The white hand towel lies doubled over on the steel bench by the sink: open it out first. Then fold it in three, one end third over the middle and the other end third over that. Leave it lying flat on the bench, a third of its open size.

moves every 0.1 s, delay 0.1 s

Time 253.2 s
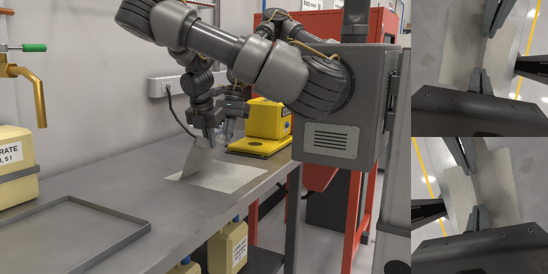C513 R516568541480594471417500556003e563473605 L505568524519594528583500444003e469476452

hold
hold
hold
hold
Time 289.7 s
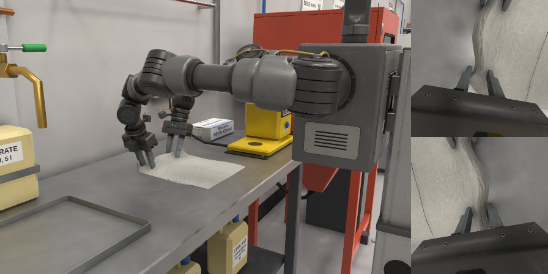C513 R468594581483594470415501552034e541506592 L450594551519594529585499448033e472510481

R507503496500500500490 L507503495500500500490
R508503495500500500490 L507503496500500500490
R507503496500500500493 L507503496500500500492
R505503497500500500494 L504503497500500500493
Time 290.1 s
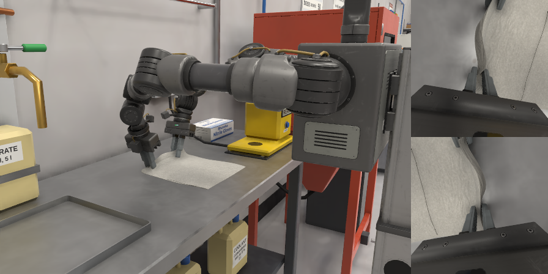C513 R471594580483594470415501552013e544505596 L453594550519594529585499448013e470509477

hold
R500503500500500499495
hold
hold
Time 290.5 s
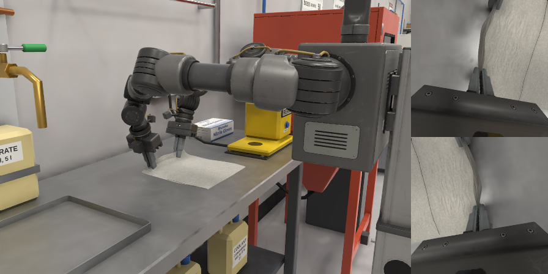C513 R472594579483594470415501552003e545504597 L454594549519594529585499448004e469509475

R500503501
hold
R500502501 L500502500
R500499501 L500499500
R502490499501500500500 L502490498
R507476495501500501500 L507476496
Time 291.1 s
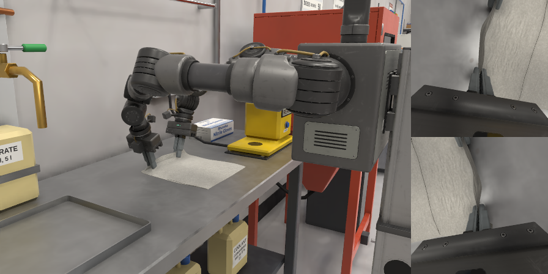C513 R472594579483594470415502552003e544504597 L454594549519594529585499448003e469508475

R515465490 L515465490500500501495
R524464483 L524464485
R524474484 L523474484
R514487490500500500500 L513487491
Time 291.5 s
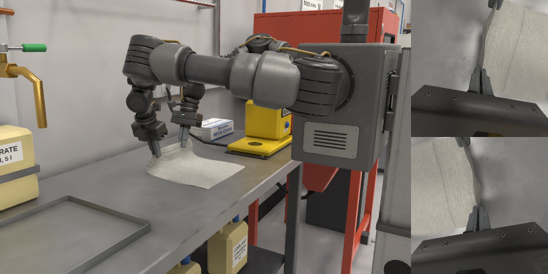C513 R478582575482594471415500553003e550496602 L461582545518594529585500448002e467501468

hold
L499501501
hold
hold
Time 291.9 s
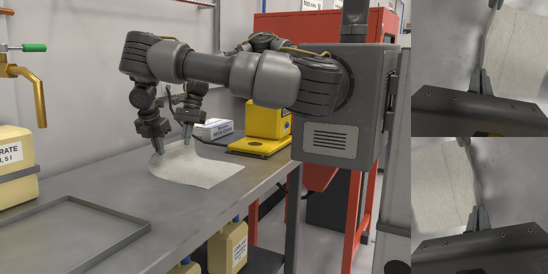C513 R480580573482594471415500553003e553493604 L462580544518594529585499448002e466499465

hold
hold
hold
R517499489e510493508 L517499489
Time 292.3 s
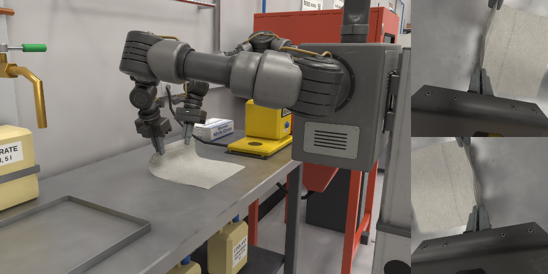C513 R481580573482594471415500553003e552493604 L463580544518594529585500448002e466499465

R534497477 L534498477
R546501470 L546501469e489499467
R545507469 L545507469e492504475
R539519474 L539518474e493510481
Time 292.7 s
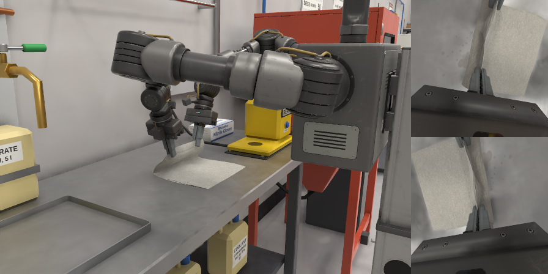C513 R493580565482594471415499553003e558491609 L475580536517594529585500448002e463499457

R531524480 L530525480e494517487
R524523484 L524524483e497515493
R520517486 L520517486
R513508491 L514508491
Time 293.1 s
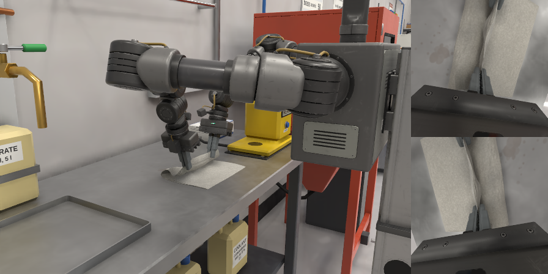C513 R505588557482594471415500553003e561495613 L487588528518594529585500448002e461503451

hold
hold
hold
hold
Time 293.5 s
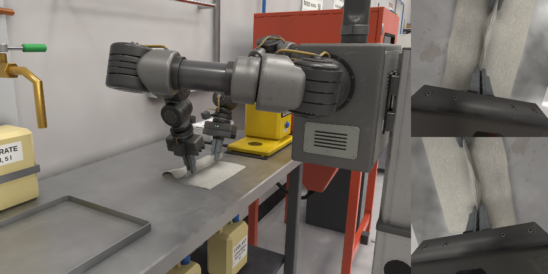C513 R507589556482594471415500553003e561497613 L489590527518594529585500448002e461505450

hold
R504500497500500500517 L504500497500500500517
R507500495500500500531 L507500495500500500531
R509498494 L509498494
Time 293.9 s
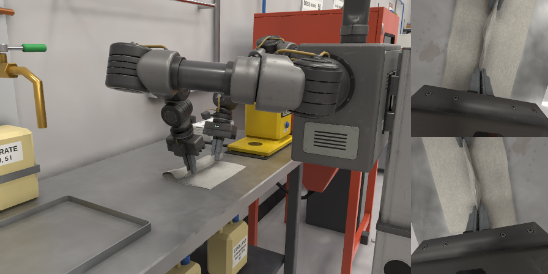C513 R508590555482594471415500553003e561497613 L490590526518594529585500448002e461505450

R509495495500500500524 L508495495501500500527
R503490498 L503490498
R496489503500500500482 L495488503500500500513
R482497511 L483497511
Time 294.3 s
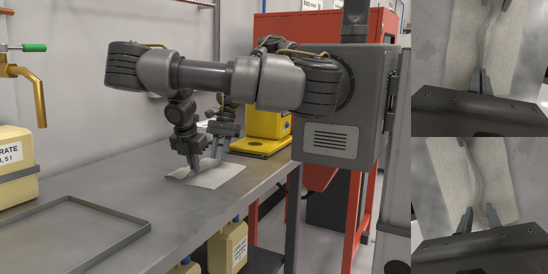C513 R510587554482594471415500552024e562496614 L492587525518594530585500448006e460504449

R474508517e492505495 L475509517
R479511514e492505495 L479512514
R490506507
hold
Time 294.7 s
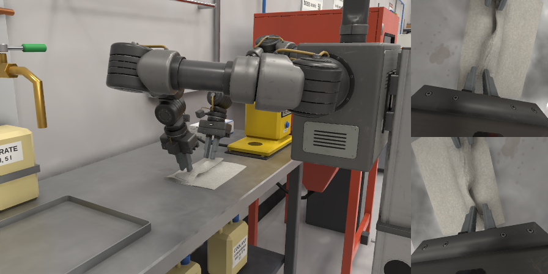C513 R502589559482594471415501553016e560496613 L484589530519594529585499448015e461505451

hold
hold
hold
R499501500
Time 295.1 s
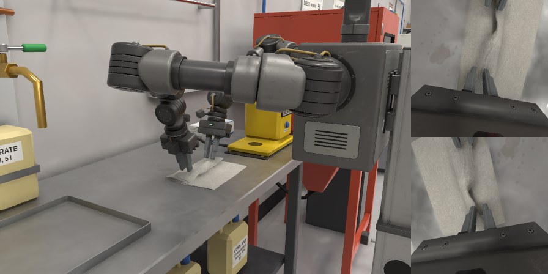C513 R503589559482594471415500553016e560496612 L485589529518594529585500448015e461505452

R499501500 L499501501
hold
hold
L500500500
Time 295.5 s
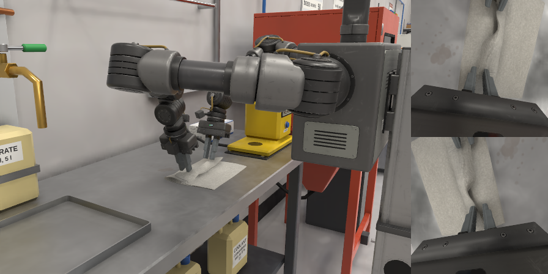C513 R502589559482594471415500553016e560496612 L484589530518594529585500448015e461505452

hold
hold
R496493502500499499494 L497493502500500500492
R492488505499499498500 L494487505499499498500
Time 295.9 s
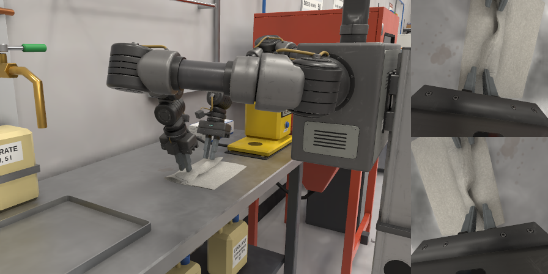C513 R502589559482594471415500553016e560496612 L484589530518594529585500448015e461505452

R486490509498498497500 L489490511498498496500
R484500511497497495500 L487500513496497494500
R487511508497498496500 L490512510496498495500
R493519504498499497500 L494519505498499496500
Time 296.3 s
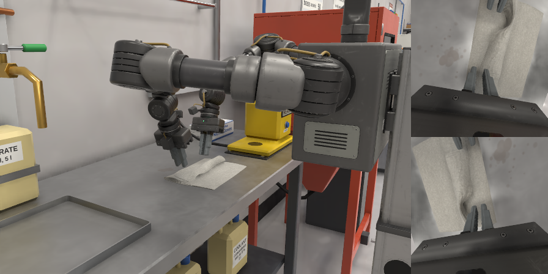C513 R497587562488594468413506550009e558495610 L480587533523594526586493450010e462504455

R499520501499500498500 L498519501499500498500
R501515499499500499511 L501515500500500499512
R503508498 L504507498
R505502498500500499521 L506503497500500500526
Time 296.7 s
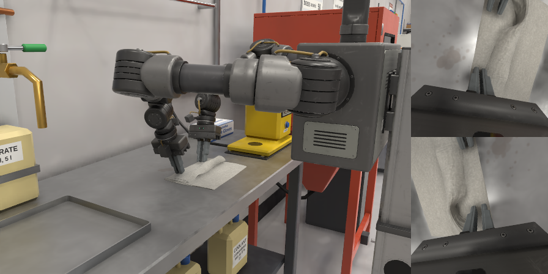C513 R496593562490593466413509549018e555500609 L479593534526593525586490451005e462508458

R506502497500500499500 L507501496e500498498
R506502497500500499512 L506501496500500500525e499498496
R507502496500500500500e503498502 L506502495500499501500e499498496
R507503496501500501511 L507502495500500502514
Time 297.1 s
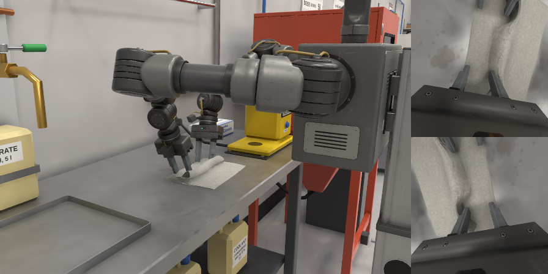C513 R499593561491593466413509549044e556500610 L482593533525593526586490450045e462508457

R507502496 L508502495500500502500
R506503497500500500506 L507502495501500501510
R505502498500500500500 L507502496
R504502498500500500504 L505502497500500500504
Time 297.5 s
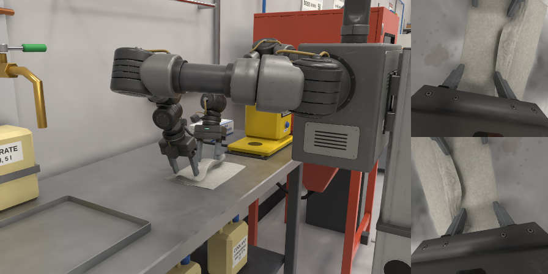C513 R501593560489594466413507549060e557499610 L485593531523594527587493451067e461508455

R504501498499500497500 L504501497498500498500
R504500498497500495506 L504500498497500496506
R503499498496500492500 L503499498496500493500
R503498498495500491514 L503498498495500492513
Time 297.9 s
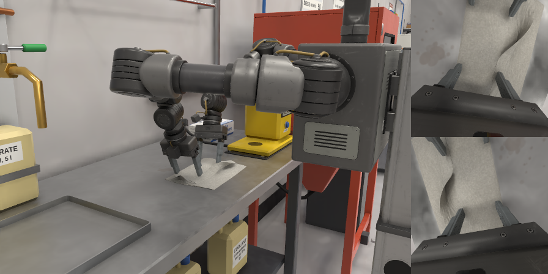C513 R502592559492593465414511549070e557499611 L486593530525593525587490451077e461508454

R505497497495500491500 L504497497494500491500
R506498497495500491519 L505497496494500491514
R508497496496500492500 L507496496495500492500
R509497496497500494500 L507497496496500494500
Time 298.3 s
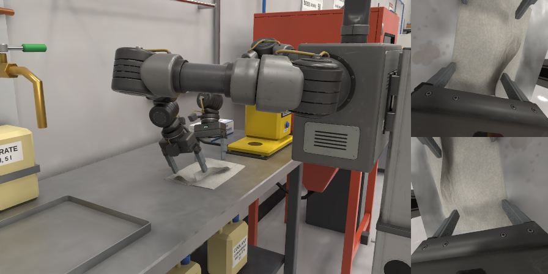C513 R504590558502591459415523548102e556499609 L488590529535592520585478452103e462507456

R510494495499500497500 L508494495498500497500
R511490494501500501500 L509489494501500501500
R510483494504500507500 L509483495504500506500
R508481495505500510500 L508480496506500509500
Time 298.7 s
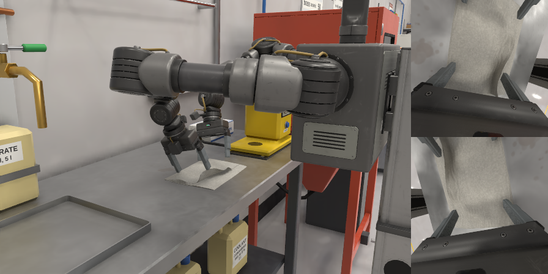C513 R507588556503591459416524548102e557498610 L491588528536591519585476452103e462507455

R505485497504500508500 L505486497504500507500
L501494499502500503500
hold
hold
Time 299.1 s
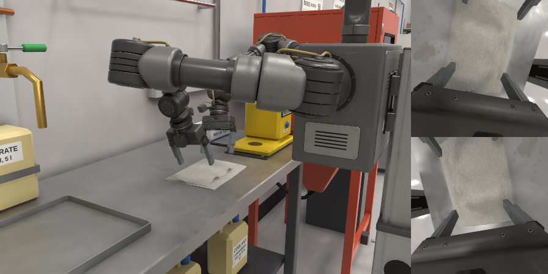C513 R509583555495593463414514549102e561494613 L493583527529593523586486451103e461503452

hold
hold
L502499499
R501500500 L502499499
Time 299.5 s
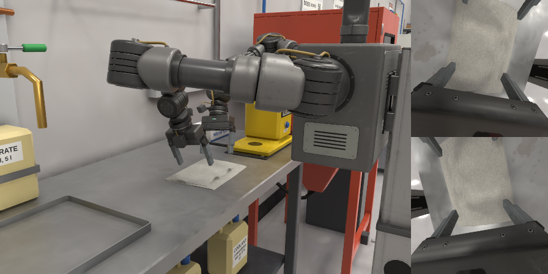C513 R509583555495593463414515549102e561494613 L492583527529593523586485451103e461503452

R501500500 L502500499
hold
hold
hold
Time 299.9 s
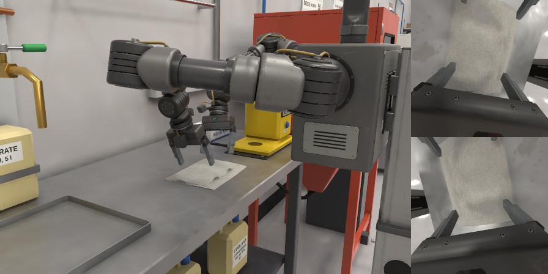C513 R509583555495593463414515549102e561494613 L493583526529593523586485451103e461503451

R500507500503500505500e501500501 L498507496503500505500
R499514501506500510500e502502502 L496514492505500510500
R498518501508500513500 L495518489507500513500
R498517501507500512500 L495517490507500512500
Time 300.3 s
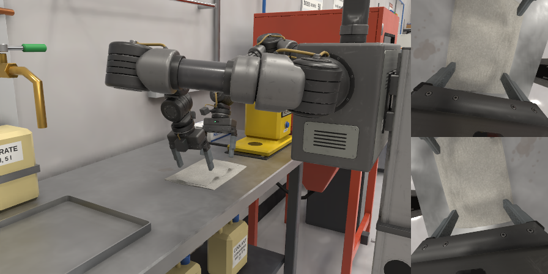C513 R509586556487594468413505549102e562494613 L492587525521594527587494451103e461504450

R499515501505500508500 L497515494505500508500e498507493
R500513501 L498513497503500504500
R500508501501500501500 L499508499
L499504497
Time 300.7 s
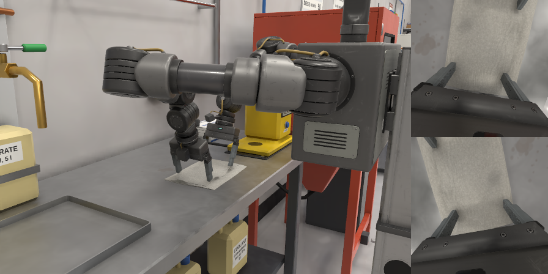C513 R509592556479594473413494549102e562498614 L491592522512594533587506451103e460507446

L499501494
R501500500 L499500493
R501497501 L499497495
R501491501 L499492498
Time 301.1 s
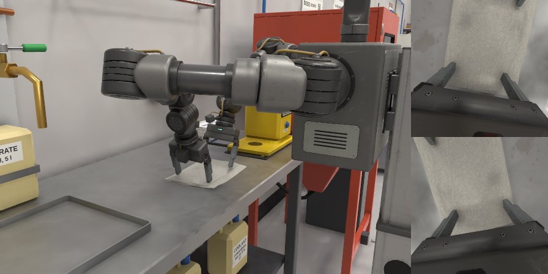C513 R509592556478594473413494549102e562498614 L491592521512594533587506451103e459508444

R500480500 L499480499
R500472500 L500472499
R500478499 L500477499
hold
